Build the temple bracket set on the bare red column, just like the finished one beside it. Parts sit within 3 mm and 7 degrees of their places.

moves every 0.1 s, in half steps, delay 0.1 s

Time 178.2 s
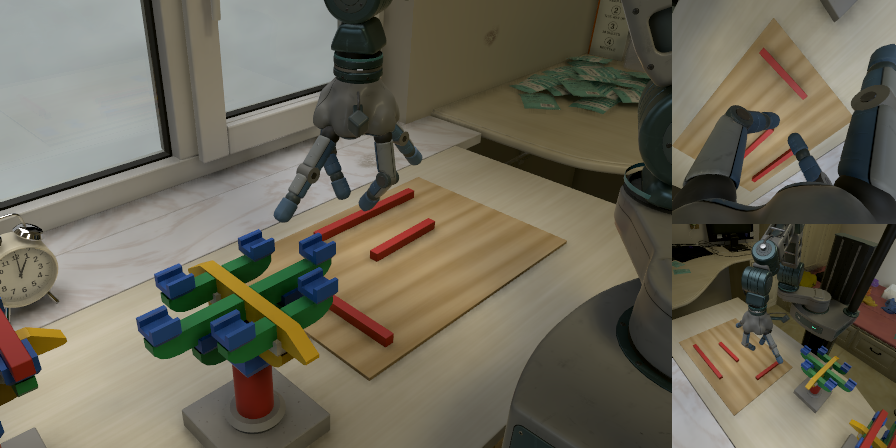C531 R507596440500600499430501571023t500479657i624500638m500521658r376500638e565496417

R546566578502498501500
R548566579
R547564576
R545562575
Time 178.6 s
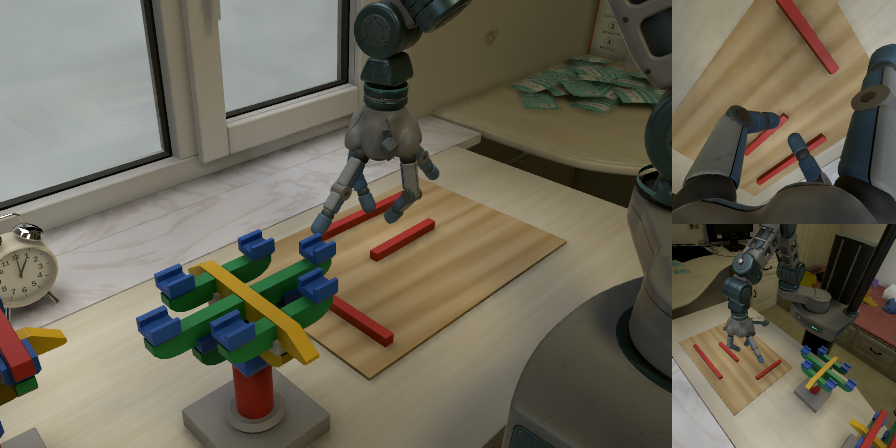C531 R518613459500600499429501571023t500479657i624500638m500521658r376500638e564503428

R540558568
R534550555
R524538539e505530528
R512528520
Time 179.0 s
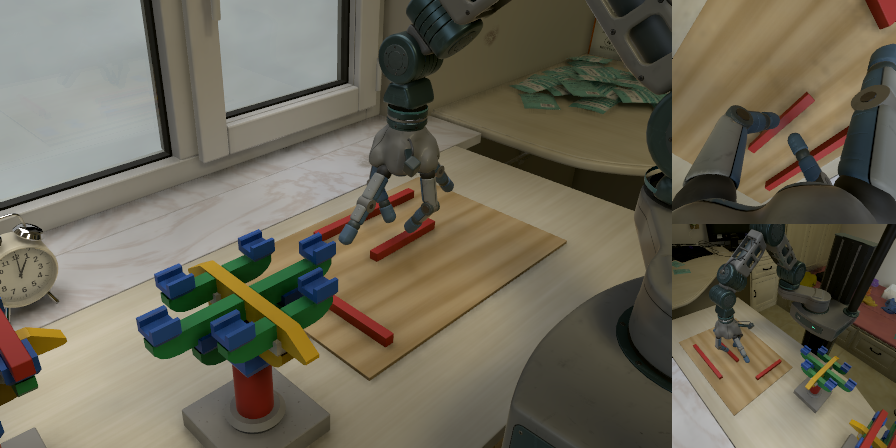C531 R526624472500600499429501571023t500479657i624500638m500521658r376500638e565510437

R505518507
hold
hold
hold
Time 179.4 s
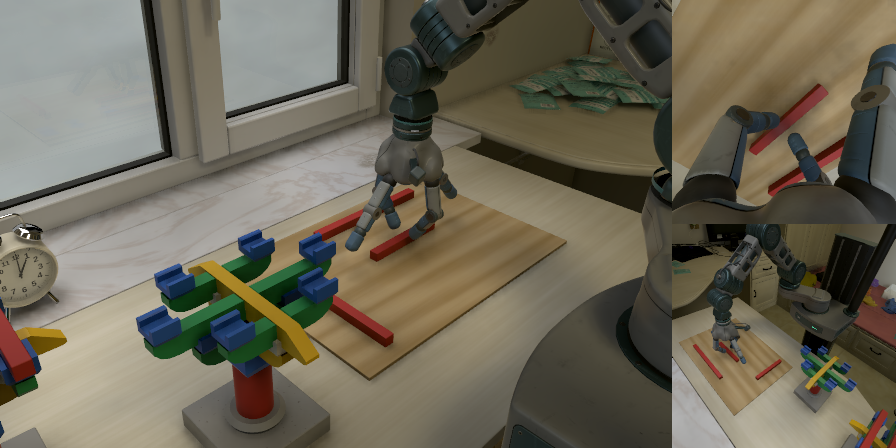C531 R528628474500600500429500571023t500479657i624500638m500521658r376500638e564512438

hold
hold
R500504500
R500512500
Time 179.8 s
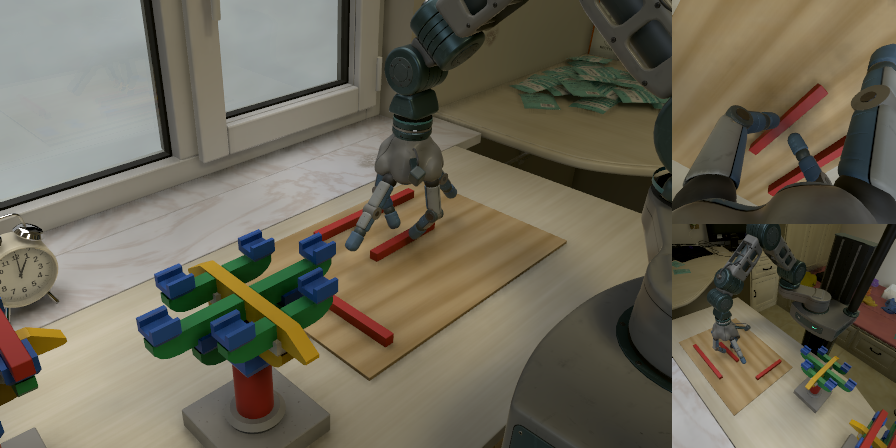C531 R528628474500600500429500571023t500479657i624500638m500521658r376500638e564512438

R499518502
R500520500t500504500m500495500
R500516500
R498510499t500504500m500495500
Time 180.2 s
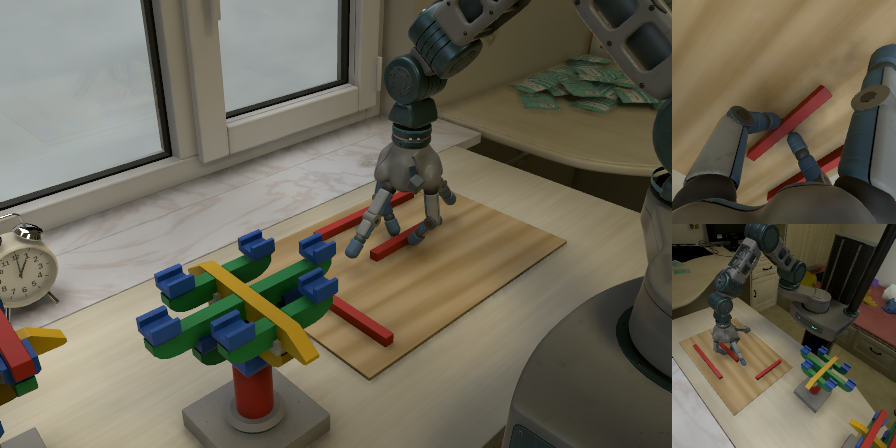C531 R528632474500600500429500571017t500482657i624500638m500518658r376500638e563514439

R498506499t500504500m500495500
R500502500t500504500
Rt500501499m500497498r501500501
Rt500502498i497500502m500495497r505500504
R501500498t500504498i496500504m500493497r506500505
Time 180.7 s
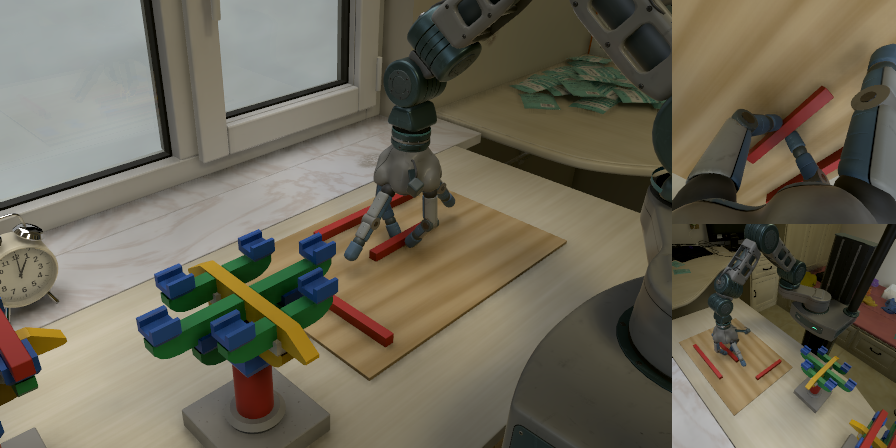C531 R527632474500600500429500571013t500483658i624500638m500515658r377500638e563514440

R500488500i494500505m500494498r507500505
R497472496i493500505r505500504
R486454476
R470442454i494500504r503500502
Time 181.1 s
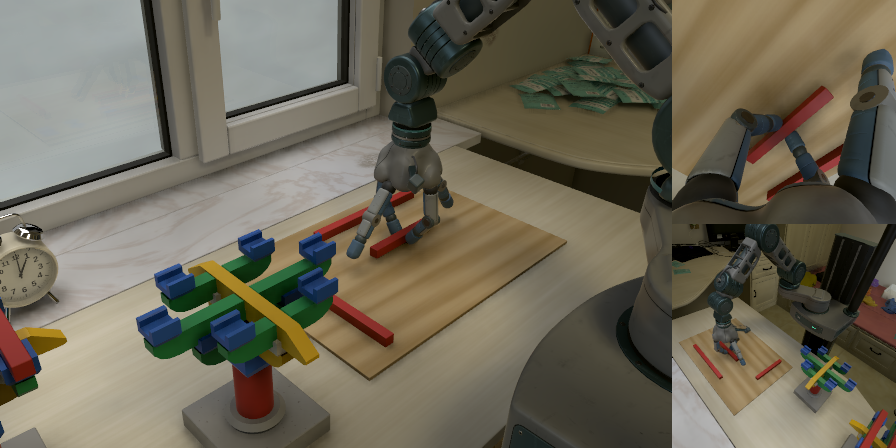C531 R527630474500600500429500571012t500484657i618500643m500515658r383500644e563512439

R458436436r503500503
R454434427
R450434425r503500502
R450436425i499500501r501500500
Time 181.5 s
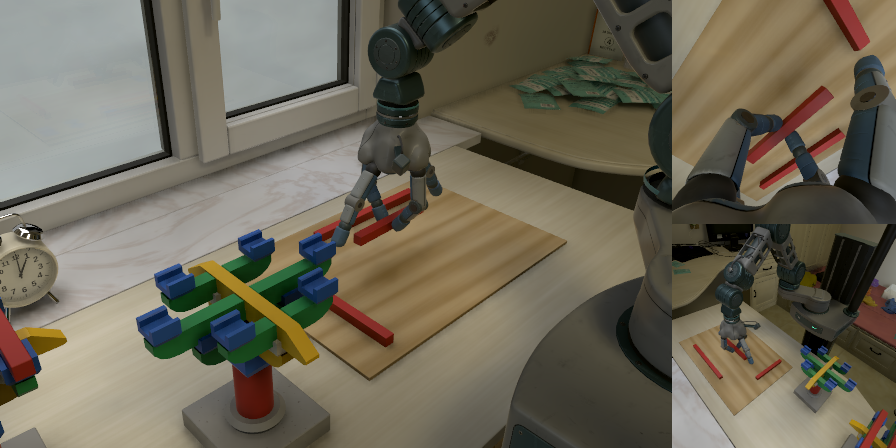C531 R518614460500600500429499571012t500484657i612500647m500515658r386500647e564502426

R451436423
R451434423m500493497r501500500
R450434425
R450436425498502499500
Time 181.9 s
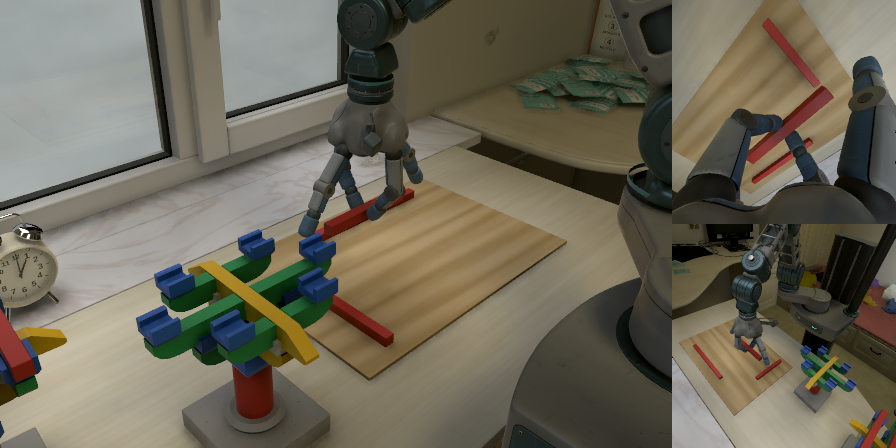C531 R507600443500600500429499571012t500484657i612500648m500515658r388500647e563496417

R450436425
R450436425
R450436425e487498477
R448436424500502500500
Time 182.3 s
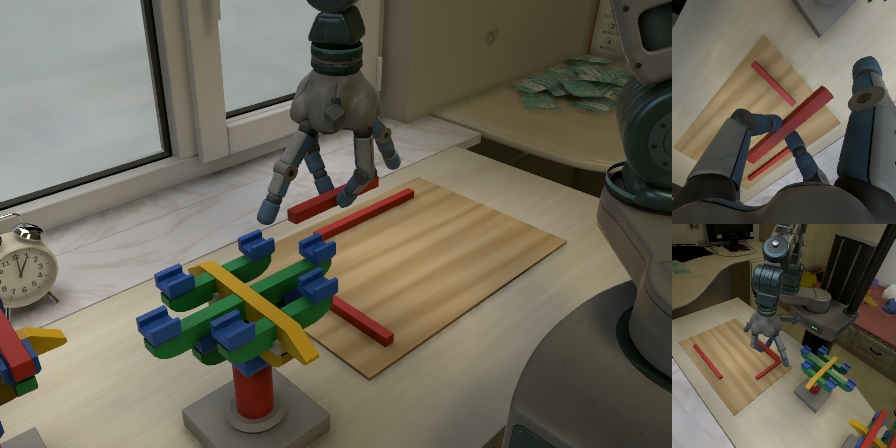C531 R498588429500600500430500572012t500484657i612500648m500515658r389500648e562494412

R449444422
R445452417
R443462414498500499500
R442472411
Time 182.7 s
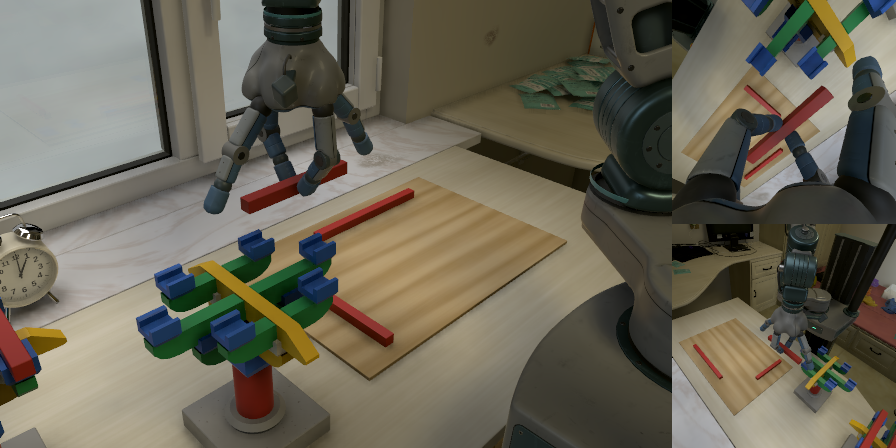C531 R486576412500600500431500572012t500484657i612500648m500515658r389500648e557494407

R442488411
R444504415
R454520429
R465528447
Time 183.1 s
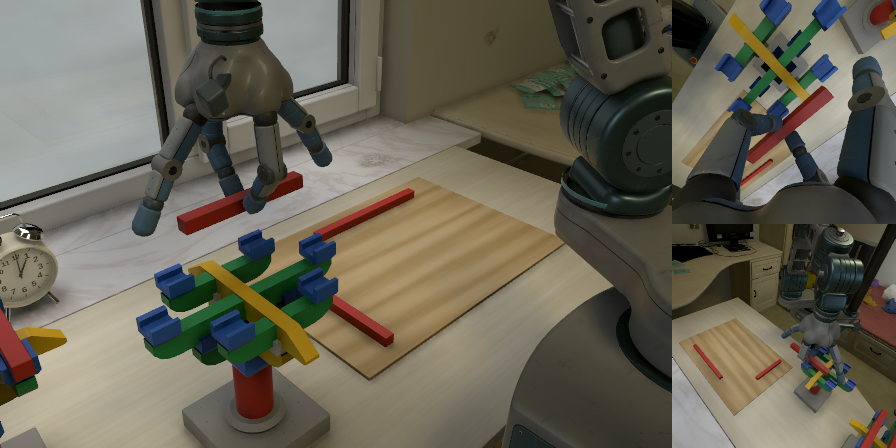C531 R474573393501600500431501572012t500484657i612500648m500515658r389500648e545496400

R481528469
R492522486
R499512497
hold
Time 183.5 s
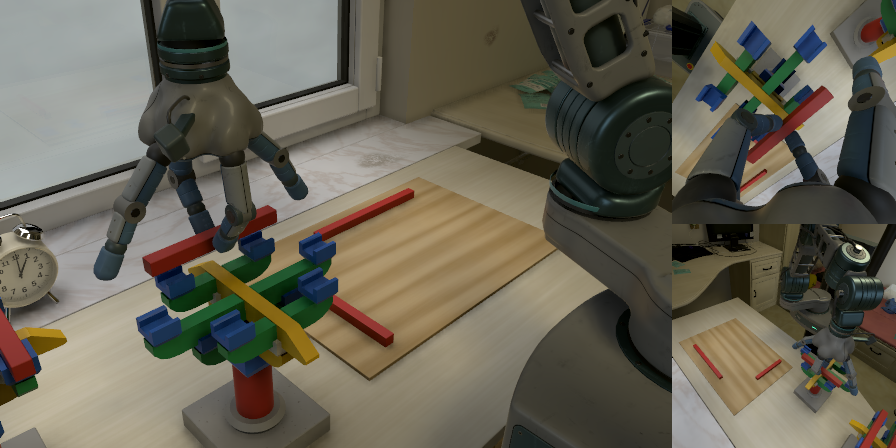C531 R469578385501600500431500572012t500484657i612500648m500515658r389500648e538498397

hold
hold
R500500500500502500500
hold
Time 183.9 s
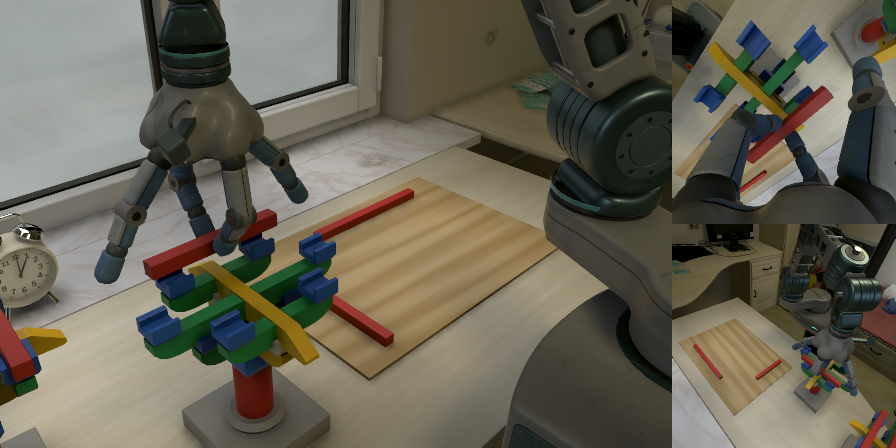C531 R469579385500600500431500573012t500484657i612500648m500515658r389500648e538498397

hold
R500504500
R500510500
R500514500
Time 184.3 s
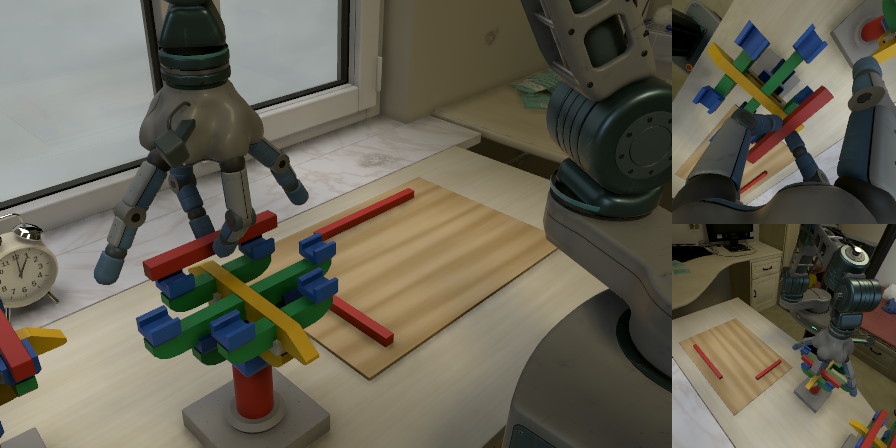C531 R469580385500600500432500573012t500484657i612500648m500515658r389500648e538498397

R502516501
R500514500
R500510500
hold
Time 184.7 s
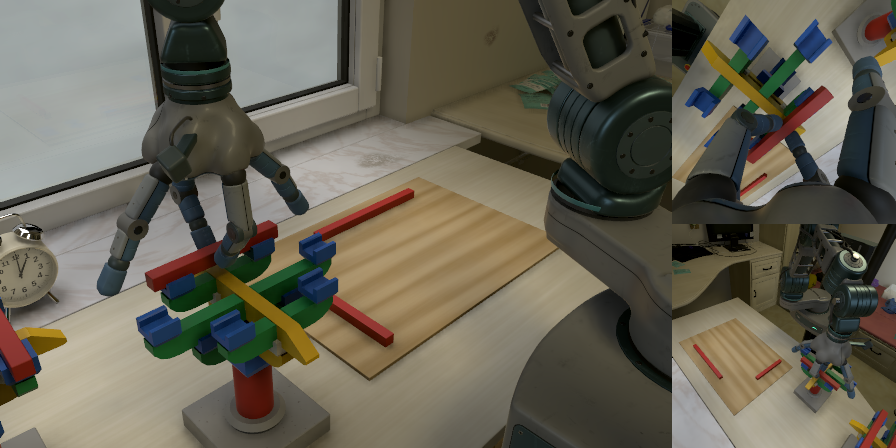C531 R469583385500600500432500573012t500484657i612500648m500515658r389500648e537499397

hold
hold
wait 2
Rt500502499m500497498
Rt500499500m500499500
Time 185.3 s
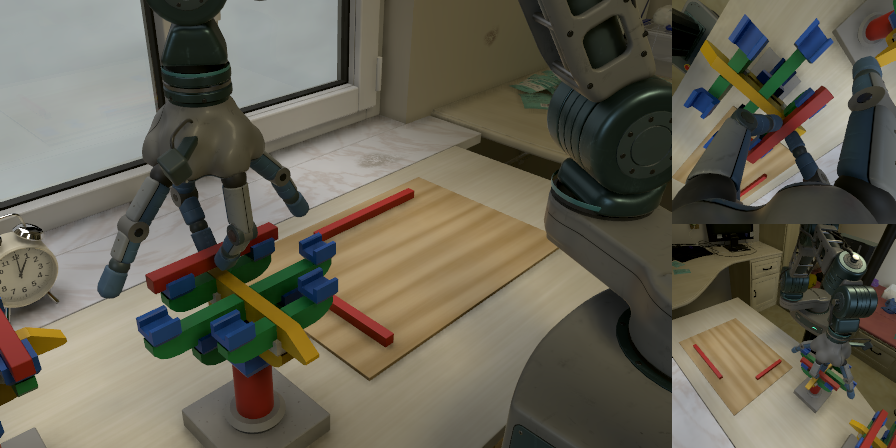C531 R469583385500600500432500573012t500484657i612500648m500515658r389500648e538499397

Rt500498500m500502500
Rt500496500m500504500
Rt500495500i503500498m500507500r496500498
Rt500497500i508500494m500505499r493500495
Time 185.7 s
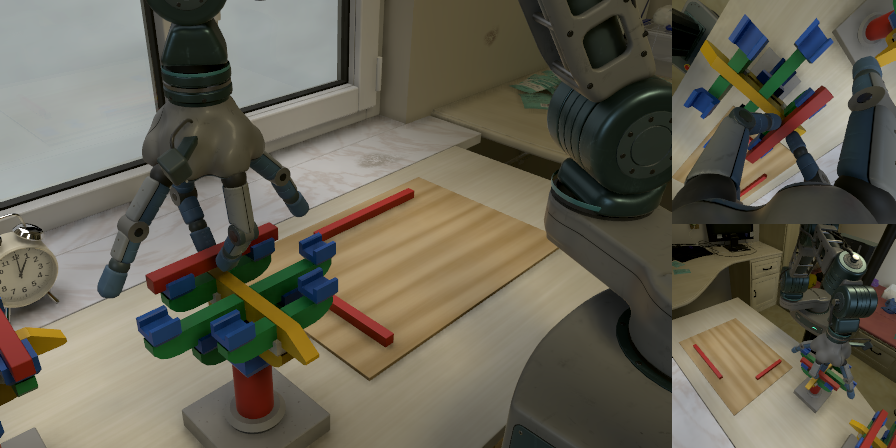C531 R469583385500600500432500573020t500480658i612500648m500519658r388500647e538499397

Rt500499500i510500493r492500494
Ri508500493r492500493
R500494500t500501500i506500495r494500495
R500482500
